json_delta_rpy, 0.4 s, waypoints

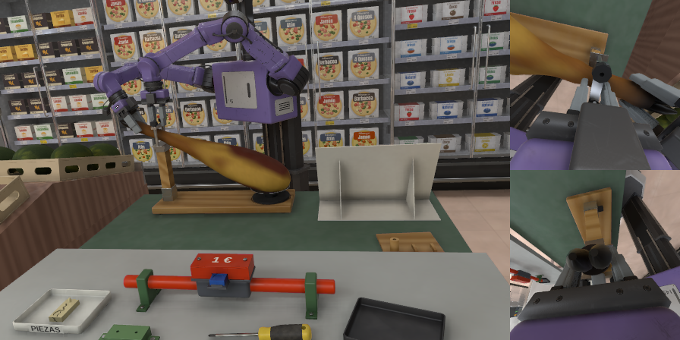R 510 -159 1124, -30 41 -86, -81 -58 1, 52. L 467 -92 1142, 1 -1 -100, 58 -82 2, 27. Base. Camera 1244 1258 1383, -65 -70 -29, -71 70 -9

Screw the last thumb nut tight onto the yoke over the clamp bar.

{"right": {"position": {"x": -0.4, "y": 1.0, "z": -0.2}, "grip": 0.71}, "left": {"position": {"x": -0.5, "y": 1.1, "z": 0.4}}}
